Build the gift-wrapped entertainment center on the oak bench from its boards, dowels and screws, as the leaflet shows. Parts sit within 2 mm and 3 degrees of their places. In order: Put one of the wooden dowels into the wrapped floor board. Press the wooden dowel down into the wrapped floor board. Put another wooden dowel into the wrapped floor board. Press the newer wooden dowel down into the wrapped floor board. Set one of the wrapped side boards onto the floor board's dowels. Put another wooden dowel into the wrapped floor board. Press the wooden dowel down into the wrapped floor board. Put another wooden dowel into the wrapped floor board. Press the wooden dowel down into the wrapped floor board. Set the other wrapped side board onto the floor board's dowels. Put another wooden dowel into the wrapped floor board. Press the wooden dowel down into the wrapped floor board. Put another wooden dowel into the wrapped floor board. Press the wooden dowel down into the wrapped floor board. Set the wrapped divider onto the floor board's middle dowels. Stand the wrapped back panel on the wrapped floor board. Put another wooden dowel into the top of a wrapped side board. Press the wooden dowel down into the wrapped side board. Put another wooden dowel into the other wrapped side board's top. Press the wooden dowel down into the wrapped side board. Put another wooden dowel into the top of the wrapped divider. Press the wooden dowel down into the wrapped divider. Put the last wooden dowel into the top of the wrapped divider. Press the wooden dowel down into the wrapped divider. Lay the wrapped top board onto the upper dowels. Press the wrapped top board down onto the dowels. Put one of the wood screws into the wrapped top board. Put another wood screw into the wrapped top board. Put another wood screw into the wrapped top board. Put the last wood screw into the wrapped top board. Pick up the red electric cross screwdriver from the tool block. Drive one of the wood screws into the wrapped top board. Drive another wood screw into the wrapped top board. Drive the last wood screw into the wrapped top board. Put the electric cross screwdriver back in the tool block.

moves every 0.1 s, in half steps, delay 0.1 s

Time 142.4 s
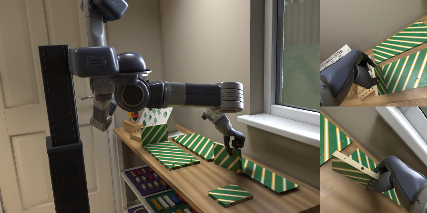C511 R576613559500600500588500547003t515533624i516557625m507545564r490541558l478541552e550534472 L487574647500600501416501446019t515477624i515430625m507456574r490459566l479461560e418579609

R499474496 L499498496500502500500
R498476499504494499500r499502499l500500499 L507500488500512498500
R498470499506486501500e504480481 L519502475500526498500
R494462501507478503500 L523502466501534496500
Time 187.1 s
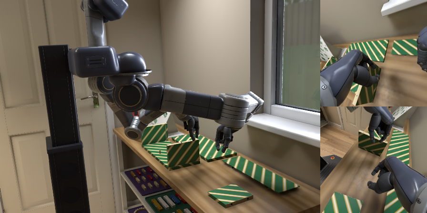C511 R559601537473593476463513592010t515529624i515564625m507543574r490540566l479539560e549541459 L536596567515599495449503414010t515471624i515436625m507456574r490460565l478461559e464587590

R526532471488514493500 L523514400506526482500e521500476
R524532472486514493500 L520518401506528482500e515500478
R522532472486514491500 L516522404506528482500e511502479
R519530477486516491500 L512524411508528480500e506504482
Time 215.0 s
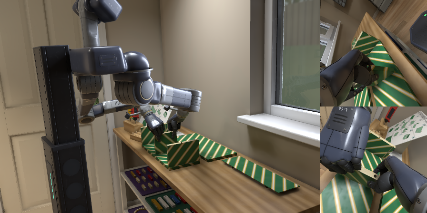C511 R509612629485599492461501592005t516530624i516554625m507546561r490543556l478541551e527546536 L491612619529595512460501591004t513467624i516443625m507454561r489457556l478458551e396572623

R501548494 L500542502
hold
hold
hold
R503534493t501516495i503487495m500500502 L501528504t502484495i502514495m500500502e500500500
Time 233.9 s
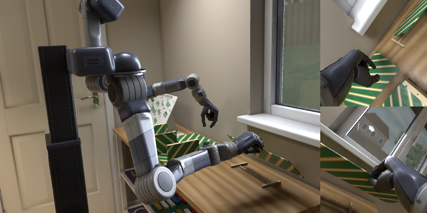C511 R592596521576556531552417522000t516537623i523548625m506547625r490543556l478542551e491587438 L555591604479598499402479493009t515470624i515436625m506456575r490460566l478461559e468551630

hold
hold
R498498499500500500500
B500501500
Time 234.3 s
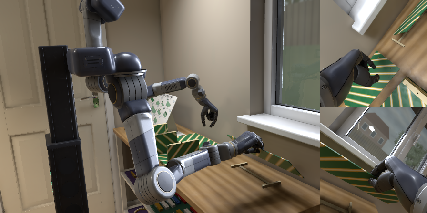C511 R592596521576557531552418522000t516537623i523548625m506547625r490543556l478542551e491587437 L555591604479598499402479493009t515470624i515436625m506456575r490460566l478461559e468551630

B500506500
L498498500 B500517500
B500530500
Ri491474483m495471475 B500541500
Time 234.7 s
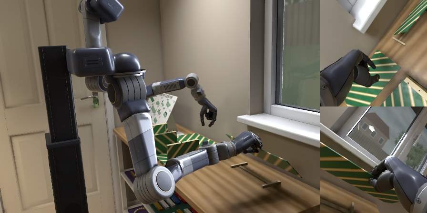C511 R591596524576557531553418522000t516537623i523548625m506547625r490543556l478542551e489587440 L554591608479598500403479493009t515470624i515436625m506456575r490460566l478461559e467551633

L492500510498500499500 B500549500
B500556500
B500561500
B499563500
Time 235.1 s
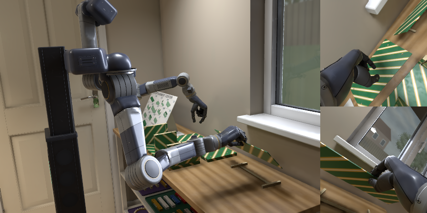C511 R581596546576557531552418522000t516537623i523547625m506547625r490543556l478542551e481587460 L544591630479598498402479493009t515470624i515436625m506456575r490460566l478461559e458552652

B499562500
B500559501
B500554501
B500547500
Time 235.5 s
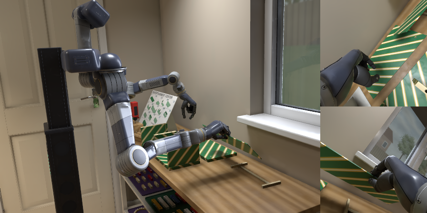C511 R570596572576557531552418522000t516537623i523547625m506547625r490543556l478542551e470587484 L533591655479598498402479493009t515470624i515436625m506456575r490460566l478461559e447551677

B500537500
B500525500
B500513500
hold
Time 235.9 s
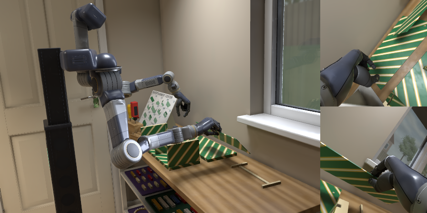C511 R564596585576557531552418522000t516537623i523547625m506547625r490543556l478542551e463587500 L527591669479598498402479493009t515470624i515436625m506456575r490460566l478461559e440551693

hold
Rt507546470m495471474
hold
hold
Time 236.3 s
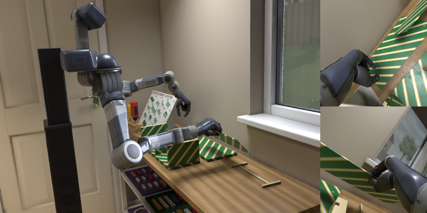C511 R565596584576557531552418522000t516536623i523547625m506547625r490543556l478542551e463587501 L527591667479598499402479493009t515470624i515436625m506456575r490460566l478461559e440551693

hold
hold
hold
R484484512498500509500 L474484504500500498500
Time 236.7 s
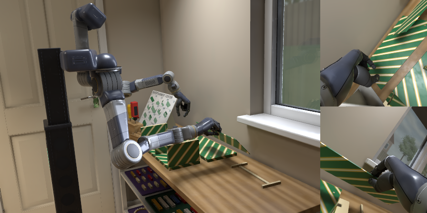C511 R564596585576557531552418522000t516536623i523547625m506547625r490543556l478542551e463587501 L527591668479598498402479493009t515470624i515436625m506456575r490460566l478461559e440551694

R470468528494500520500 L449470510499502496500
R456458539493500524500 L435462513499502494500
R449452545492500527500e586454490 L428458515501500494500
R448446549491498531500 L424456516501500494500
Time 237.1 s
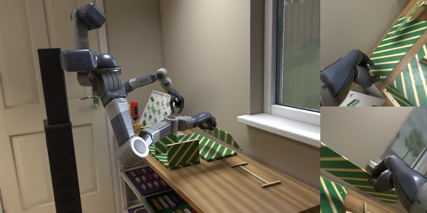C511 R557589591567568529564427525000t516536623i523547625m506547625r490543556l478542551e469584499 L517585670483598498402483494009t515470624i515436625m506456575r490460566l478461559e432553697

R447442552489498531500 L424456516499500494500e435498522
R445442552491498531500 L424454516499500496500
R443444553491498531500 L422454517501498496500
R443446555491498531500e583458583 L422454517501498494500
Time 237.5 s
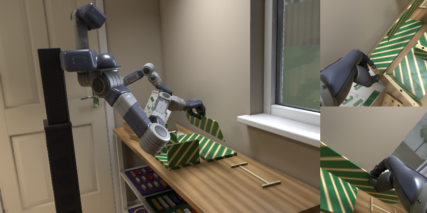C511 R545578602549584524578446531000t516536623i523547625m506547625r490543556l478542551e489575505 L500575674488599498401488494009t515470624i515436625m506456575r490460566l478461559e417553702

R442452557491498531500e578454593 L422450517500496492500
R440462558491498531500e562456598 L423448514501496494500
R438474558491498531500e546462598 L425446512501494494500
R439490556491498531500e528472592 L426444509502494491500
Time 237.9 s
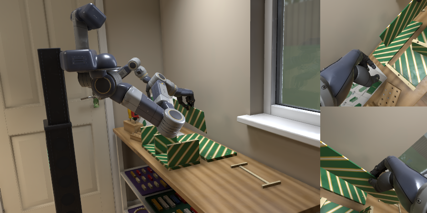C511 R531569615527594518588468535000t516536623i523547625m506547625r490543556l478542551e506566524 L484564678494600499401494490009t515470624i515436625m506456575r490460566l478461559e402553704

R441514553490498529500e513486579 L431444504502494491500
R452528542493498524500t507545471i491473483m495470474e501498555 L447454500501494494500
R477528518 L475474498
R496520501 L495492497
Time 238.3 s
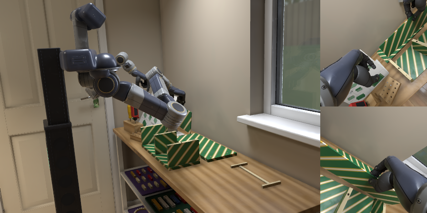C511 R520572626508599513592488538000t516536623i523548625m506546625r490543556l478542551e509562541 L471554679501600500401501486009t515470624i515436625m506456575r490460566l478461559e391552703

R501510496
hold
L498498499
hold
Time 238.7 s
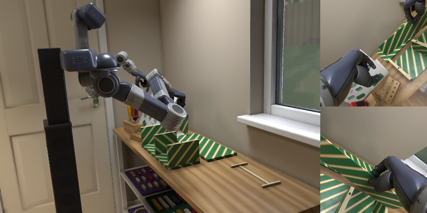C511 R520575625508599513592488538000t517536623i523548625m506545624r490543556l478542551e508563541 L471554679500600500401500486009t515470624i515436625m506456575r490460566l478461559e391551703

R500500498501498498500
R500504498504492493500
R499506496505488488500
R499506496507486486500
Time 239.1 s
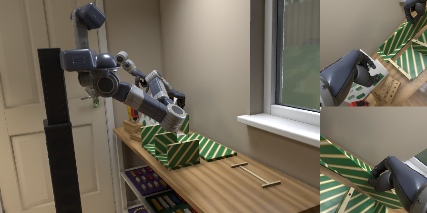C511 R520575626511598515590484541000t517536623i523548625m506545624r490543556l478542551e508564539 L471554679500600500401500486009t515470624i515436625m506456575r490460566l478461559e391551703

R501506496509486486500
R500506498509486486500
R500504498505488488500
hold
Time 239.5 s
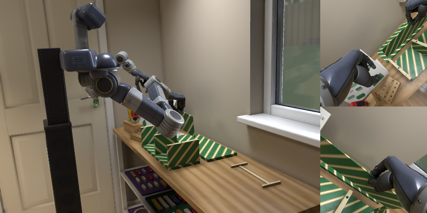C511 R520577626519596522582472549000t517536623i523548625m506545624r490543556l478542551e505568532 L471554679500600500401500486009t515470624i515436625m506456575r490460566l478461559e391551703

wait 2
Rt505545472i491472482m495472475
hold
R501498496
R501500496
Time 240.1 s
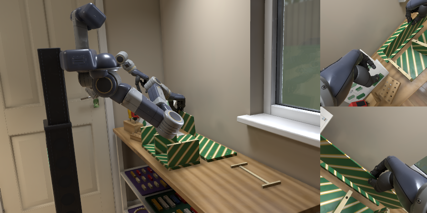C511 R521577626520595522581471550000t517536623i523548625m506545624r490543556l478542551e505569530 L471554679500600500401500486009t515470624i515436625m506456575r490460566l478461559e391551703

hold
hold
hold
R500500498502500500500
R498502499
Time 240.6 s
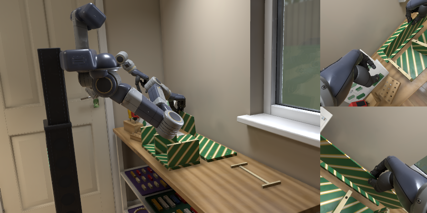C511 R521577626520595523581471550000t517536623i523548625m506545624r490543556l478542551e504569530 L471554679500600500401500486009t515470624i515436625m506456575r490460566l478461559e391551703

R497506497
R497508497
R498508499
R498506499
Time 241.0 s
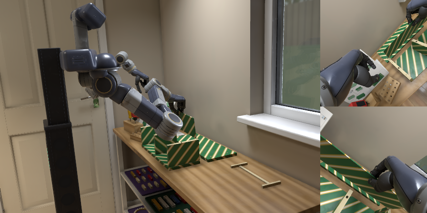C511 R521579626520595523581470550000t517536623i523548625m506545624r490543556l478542551e503570529 L471554679500600500401500486009t515470624i515436625m506456575r490460566l478461559e391551703

R496504499
R495500497
R493500496
R493500496e503498497
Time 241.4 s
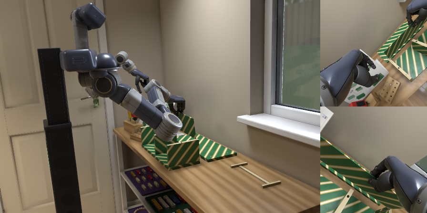C511 R520580626521595523581470550000t517536623i523548625m506545624r490543556l478542551e503571529 L471554679500600500401500486009t515470624i515436625m506456575r490460566l478461559e391551703

R493498496
R495498497
R506500501499502504500
R517502502496502511500
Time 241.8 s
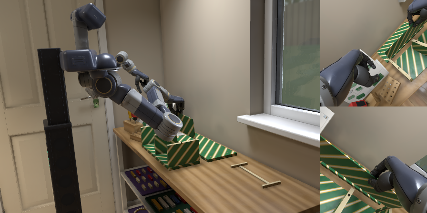C511 R519580625520595523582471550000t517536623i523548625m506545624r490543556l478542551e503570529 L471554679500600500401500486009t515470624i515436625m506456575r490460566l478461559e391551703

R515500503496502509500
R508500500497500505500
Rt504546471i491472481
hold
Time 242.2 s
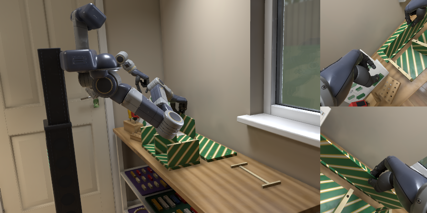C511 R522581626515597520584477550000t517536623i523548625m506545624r490543556l478542551e504569531 L471554679500600500401500486009t515470624i515436625m506456575r490460566l478461559e391551703

R497498497
hold
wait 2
R500504500
R500508500498502499500
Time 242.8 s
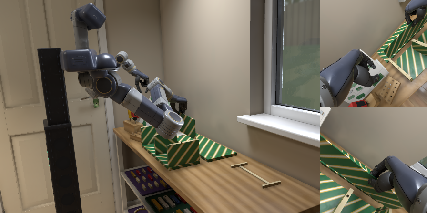C511 R522581626515597520584477550000t516536623i523547625m506545624r490543556l478542551e504569530 L471554679500600500401500486009t515470624i515436625m506456575r490460566l478461559e391551703

R498508500496502499500
R498504500
R498500499498498499500
R495500497
